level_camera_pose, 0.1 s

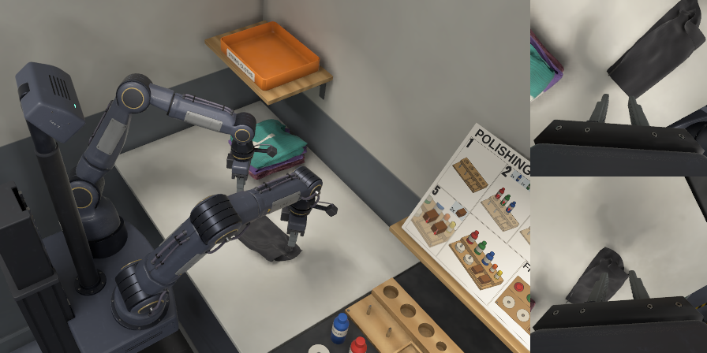R 115 1296 1028, -9 100 1, -11 0 -99, 37. L -37 1297 1221, -3 100 -8, -11 -9 -99, 35. Base. Camera 1404, 2 72 70, 100 -3 0
R529824507491600501489500401037 L491824555497600492489491401035 B500500500

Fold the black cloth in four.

R528824507490599502487500401037 L491825555497600492491491401035
